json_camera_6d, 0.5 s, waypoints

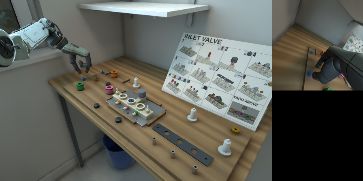R -285 -108 905, 3 86 52, 93 -21 30, 6, tips 20 38 149, 21 74 150, 8 52 90, -13 48 79. Base. Camera 448, -2 -86 -52
{"arm": {"position": [-0.285, -0.108, 0.905], "rotation": [-0.368, -0.472, 0.801, 0.929, -0.213, 0.302], "gripper": 0.006, "thumb": [0.020, 0.038, 0.149], "index": [0.021, 0.074, 0.150], "middle": [0.008, 0.052, 0.090], "ring": [-0.013, 0.048, 0.079]}, "base": [0.000, 0.000, 0.000]}

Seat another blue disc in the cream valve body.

{"arm": {"position": [-0.288, -0.101, 0.913], "rotation": [-0.371, -0.477, 0.797, 0.928, -0.213, 0.304], "gripper": 0.006, "thumb": [0.020, 0.038, 0.149], "index": [0.021, 0.075, 0.150], "middle": [0.008, 0.052, 0.090], "ring": [-0.013, 0.048, 0.079]}, "base": [0.000, 0.000, 0.001]}
